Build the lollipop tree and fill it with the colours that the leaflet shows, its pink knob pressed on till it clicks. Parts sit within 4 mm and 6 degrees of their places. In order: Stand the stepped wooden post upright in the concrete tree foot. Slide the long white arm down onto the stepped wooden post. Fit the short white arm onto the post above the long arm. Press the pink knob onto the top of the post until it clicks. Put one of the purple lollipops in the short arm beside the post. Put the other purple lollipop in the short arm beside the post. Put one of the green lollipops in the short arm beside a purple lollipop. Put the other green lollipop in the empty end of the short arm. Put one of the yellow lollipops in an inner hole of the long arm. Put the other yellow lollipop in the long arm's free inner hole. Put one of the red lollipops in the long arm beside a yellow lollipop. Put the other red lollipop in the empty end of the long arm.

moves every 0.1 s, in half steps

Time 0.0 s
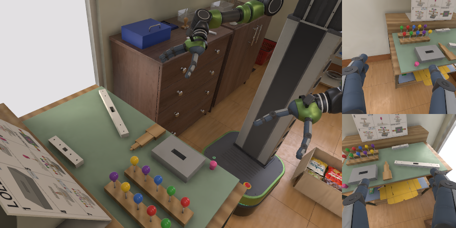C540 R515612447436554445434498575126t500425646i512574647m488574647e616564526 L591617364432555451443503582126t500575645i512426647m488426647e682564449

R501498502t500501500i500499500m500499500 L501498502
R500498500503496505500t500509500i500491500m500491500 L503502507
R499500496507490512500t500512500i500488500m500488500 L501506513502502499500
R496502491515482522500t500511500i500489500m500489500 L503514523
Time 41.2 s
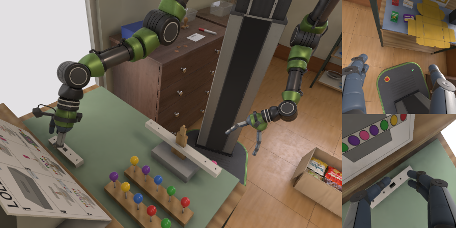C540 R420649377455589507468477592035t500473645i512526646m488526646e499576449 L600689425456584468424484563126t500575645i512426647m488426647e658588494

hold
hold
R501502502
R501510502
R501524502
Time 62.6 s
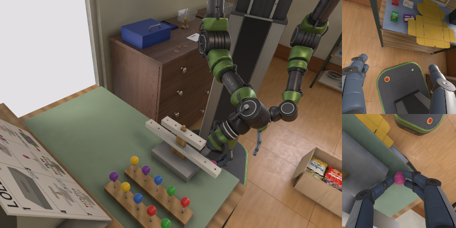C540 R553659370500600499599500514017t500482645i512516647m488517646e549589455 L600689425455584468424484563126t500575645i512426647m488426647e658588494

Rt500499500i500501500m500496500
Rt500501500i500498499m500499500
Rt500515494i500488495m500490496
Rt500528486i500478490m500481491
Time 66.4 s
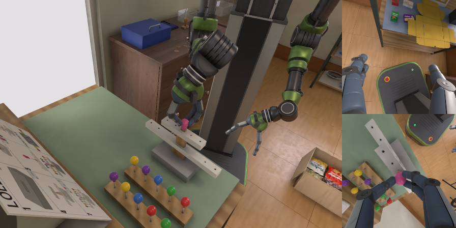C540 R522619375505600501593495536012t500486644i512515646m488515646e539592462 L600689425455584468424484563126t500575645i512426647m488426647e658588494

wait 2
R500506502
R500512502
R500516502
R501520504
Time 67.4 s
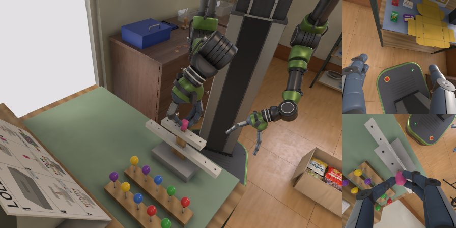C540 R522619375505600500593495536012t500486643i512515646m488515645e539592462 L601689426455583467424484563126t500575645i512426647m488426647e658588494

R500540502
R499502498500500500500
hold
hold
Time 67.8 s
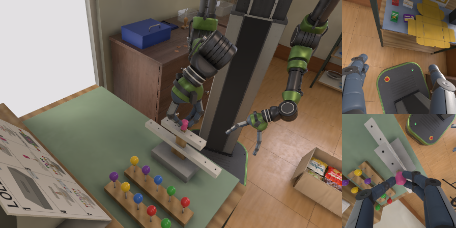C540 R522619375506600500593495536012t500486643i512515645m488515645e539592462 L600689425455583468424484563126t500575645i512426647m488426647e658588494

hold
hold
hold
hold
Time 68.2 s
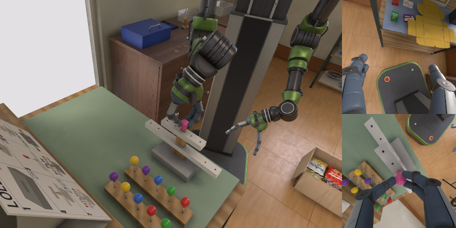C540 R522619375506600500593495536012t500486643i512515645m488515645e539592462 L600689425455583468424484563126t500575645i512426647m488426647e658588494

R500502500
R500498500t500525487i500478491m500479491
Rt500509497i500492498m500492498
Rt500499500i500501500m500501500
Rt500498500i500502500m500502500
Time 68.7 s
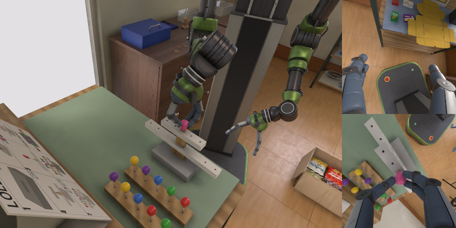C540 R522619374505600500593495536014t500485644i512516646m488516646e539592462 L600689425455584468424484563126t500575645i512426647m488426647e658588494

R500500502t500498499i500503499m500503499
Rt500497500i500504500m500504500
Rt500491501i500509500m500508500
Rt500490502i500509501m500508501
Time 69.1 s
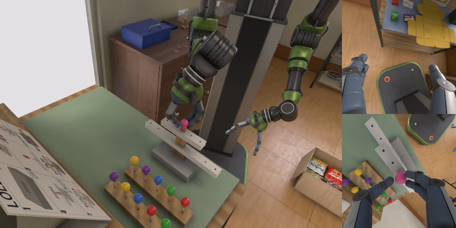C540 R521619374505600500593495536027t500478644i512522646m488522646e539592462 L600689425455584468424484563126t500575645i512426647m488426647e658588494

Rt500493502i500506501m500505501
Ri500502501
R501496502
R501480502
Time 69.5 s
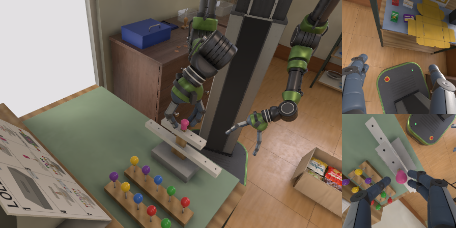C540 R522619374505600500593495536036t500473646i512526647m488526647e539592462 L600689425455584468424484563126t500575645i512426647m488426647e658588494

R500462502
R496444499498500501500t500499500
R491438494495500503500
R476458478491500504500
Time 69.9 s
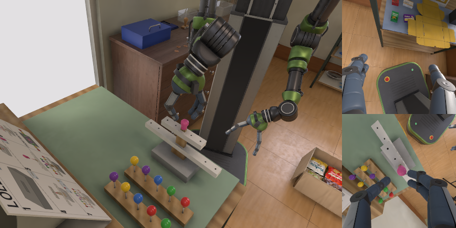C540 R521609374504600498593497536036t500473646i512526647m488526647e539591459 L600689425455584468424484563126t500575645i512426647m488426647e658588494

R460488462487500505500
R441528445484500509500
R431558435479500510500
R427580432477500511500
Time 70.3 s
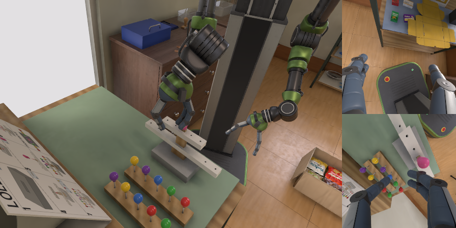C540 R510615363499599488593505536036t500473646i512526647m488526647e537590457 L600689425455584468424484563126t500575645i512426647m488426647e658588494

R429588432475500511500
R434592438475500511500
R441590443477500511500
R456578459481500510500
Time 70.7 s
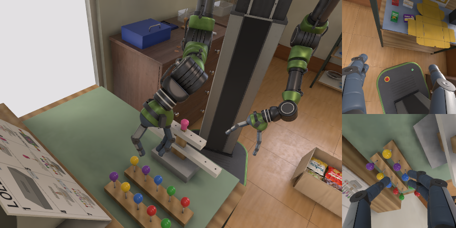C540 R499629353494597476593515534036t500473646i512526647m488526647e535590456 L600689425455584468424484563126t500575645i512426647m488426647e658588494

R475560476486500507500
R490534490491500504500
hold
hold
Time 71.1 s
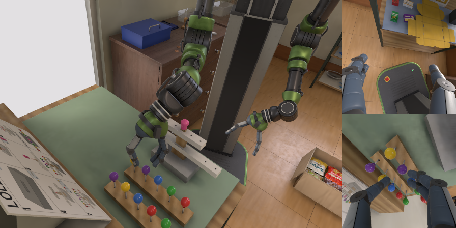C540 R496637350490595470592520533036t500473646i512526647m488526647e534590457 L600689425455584468424484563126t500575645i512426647m488426647e658588494

R501500502
hold
R500502502
R500510502
R499522504498500500500
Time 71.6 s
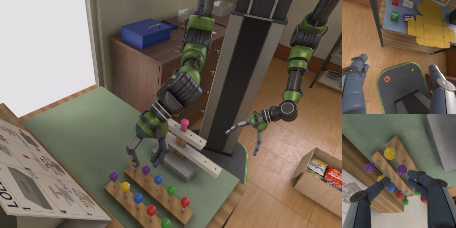C540 R496638350490595470592520533036t500473646i512526647m488526647e534590457 L600689425455584468424484563126t500575645i512426647m488426647e658588494

R501532504
R501538504
R501532502
R501524502
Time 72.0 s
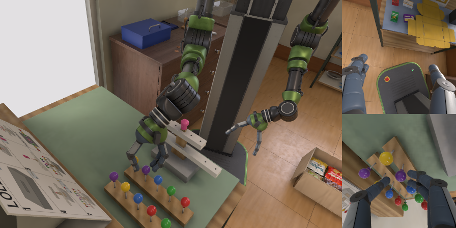C540 R496644350491595470592520533036t500473646i512526647m488526647e534590457 L600689425455584468424484563126t500575645i512426647m488426647e658588494

R500512502
hold
hold
Rt500504500i500495500m500496500
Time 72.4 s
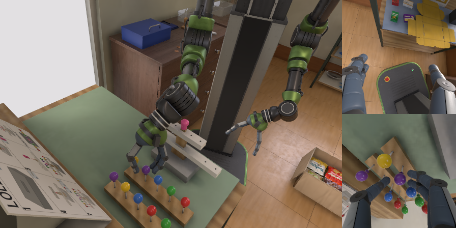C540 R495646350491595470592520533036t500473646i512526647m488526647e534590457 L600689425455584468424484563126t500575645i512426647m488426647e658588494

Rt500505500i500494500m500495500
Rt500505500m500495500
Rt500505500i500494500m500495500
Rt500505500i500494500m500495500
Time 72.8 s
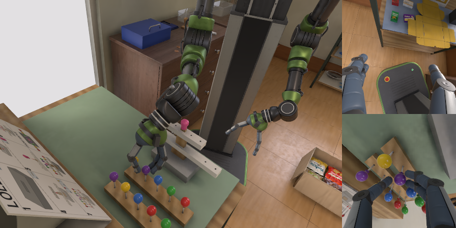C540 R495646350491595470592520533027t500477646i512521647m488521647e534590457 L600689425455584468424484563126t500575645i512426647m488426647e658588494

Rt500505500i500494500m500495500
Rt500505500i500494500m500495500
Rt500501500i500499500m500498500
Rt500508497i500493497m500494498
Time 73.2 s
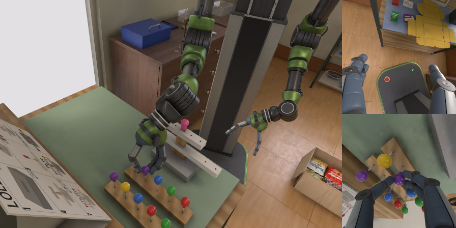C540 R495645350491595470592520533019t500481646i512516648m488517647e534590457 L600689425455584468424484563126t500575645i512426647m488426647e658588494

Rt500516493i500488495m500489496
R501496502t500522489i500483492m500484493
R501482502t500521490i500484493
R501466502t500520491i500483493m500484493
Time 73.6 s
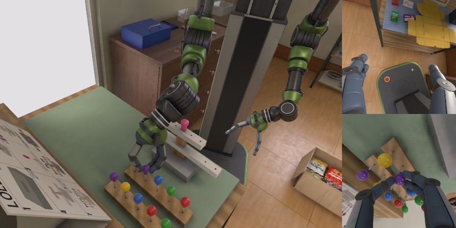C540 R496644350491595470592520533015t500484644i512515647m488516646e534590457 L600689425455584468424484563126t500575645i512426647m488426647e658588494

R503446503500498502500
R509432506500496502500
R523416518501492502500
R538406529503490503500
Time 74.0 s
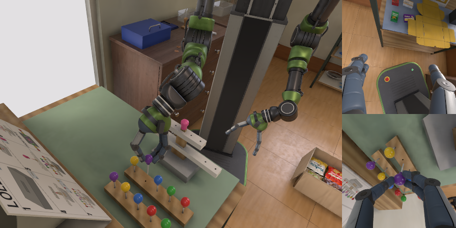C540 R498632352490595470591521536015t500484644i512515647m488516646e535591459 L600689425455584468424484563126t500575645i512426647m488426647e658588494

R557404540503488503500
R569410547503486505500
R578420553503486505500
R582426556503486503500
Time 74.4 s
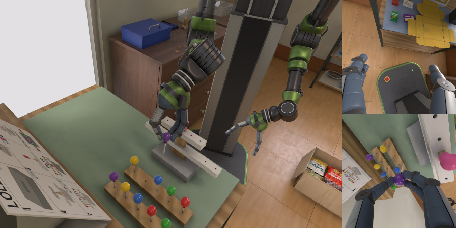C540 R508618358490595470588523543015t500484644i512515647m488516646e538593465 L600689425455584468424484563126t500575645i512426647m488426647e658588494

R584430556503488503500
R584434556503488503500
R577446550503488503500
R564464543503490503500
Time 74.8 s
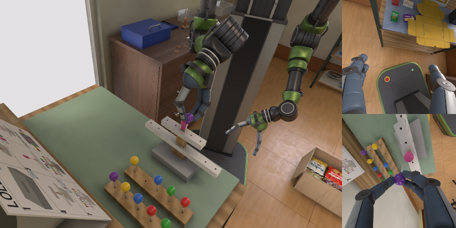C540 R525605368490595471583524550015t500484644i512515647m488516646e541594470 L600689425455584468424484563126t500575645i512426647m488426647e658588494

R545490529
R525510518502496500500
R510514509
hold
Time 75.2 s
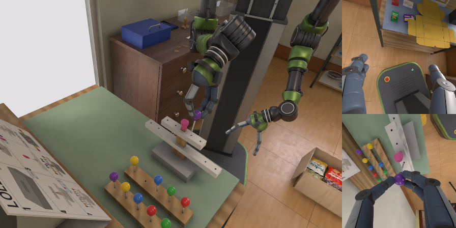C540 R529606371490596472582524553015t500484644i512515647m488516646e542595473 L600689425455583468424484563126t500575645i512426647m488426647e658588494

hold
hold
R500500502
R500504500502500500500
R500508498502500499500
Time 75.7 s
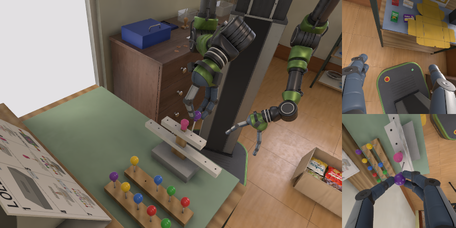C540 R529607371490596473582523553015t500484644i512515647m488516646e542595473 L600689425455583468424484563126t500575645i512426647m488426647e658588494

R501510496502500499500
R500512498t500519492i500482493m500483493
R500512500
R500512502
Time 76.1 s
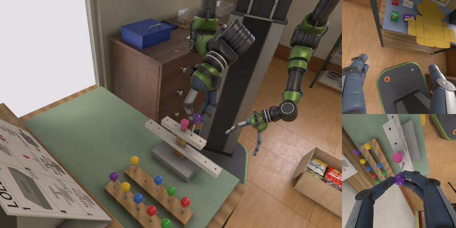C540 R529609370491596474582522553015t500484644i512515647m488516646e542595473 L600689425455584468424484563126t500575645i512426647m488426647e658588494

R499510504
R499510504
R500512502
R500512502
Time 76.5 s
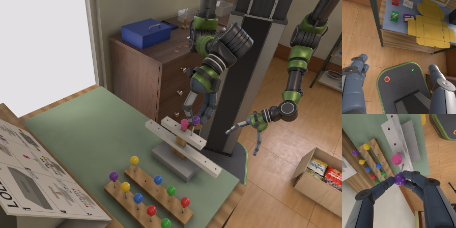C540 R529611371491596473582522553015t500483644i512515647m488516646e542595474 L600689425455584468424484563126t500575645i512426647m488426647e658588494

R500512502
R500510502
hold
hold
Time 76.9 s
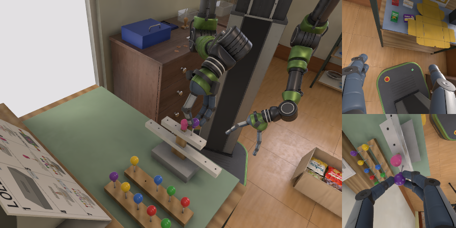C540 R529613371491596474582522553015t500483644i512515647m488516646e542595475 L600689425455584468424484563126t500575645i512426647m488426647e658588494

hold
Rt500514495i500487495m500487495
Rt500505499i500495499m500495499
Rt500499500i500501500m500501500
Rt500498500i500502500m500502500
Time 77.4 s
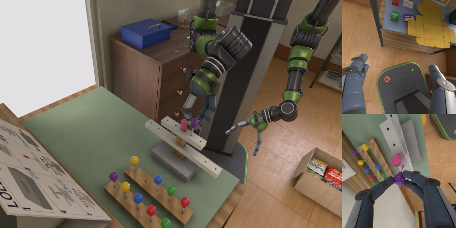C540 R529613371491596473582522553018t500481645i512516647m488517647e542595475 L600689425455584468424484563126t500575645i512426647m488426647e658588494

Rt500497500i500503500m500503500
Rt500497500i500504500m500504500
Rt500491500i500510500m500509500
Rt500494500i500508500m500507500
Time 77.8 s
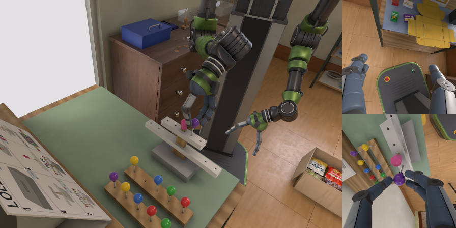C540 R529613371491596473582522553026t500478645i512520647m488521647e542595475 L600689425455584468424484563126t500575645i512426647m488426647e658588494

hold
Rt500499500
R500496502
R500482502
R500466502
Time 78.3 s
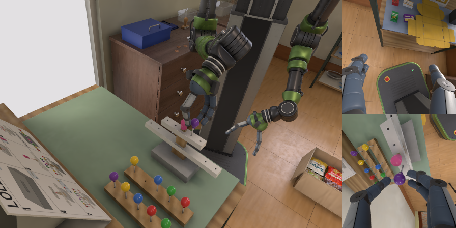C540 R529613371491596474582522553036t500473645i512526647m488526647e542595474 L600689425455584468424484563126t500575645i512426647m488426647e658588494

R500450502
R498444501
R485444493
R467456484500502500500
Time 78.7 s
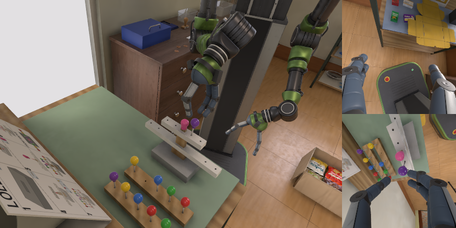C540 R528603370491596473582522553036t500473645i512526647m488526647e542594470 L600689425455583468424484563126t500575645i512426647m488426647e658588494

R439482470500504502500
R417512458498506501500
R404538451498506501500
R401552450498508500500
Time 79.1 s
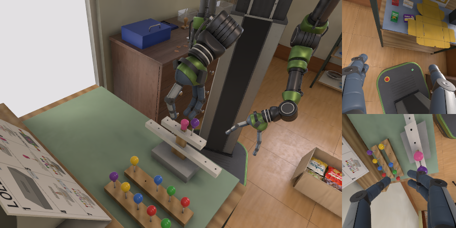C540 R518602365490596473583523551036t500473645i512526647m488526647e540593464 L600689425455583468424484563126t500575645i512426647m488426647e658588494

R403562451498508500500
R404566451496508501500
R406568452496506501500
R406568452496506501500
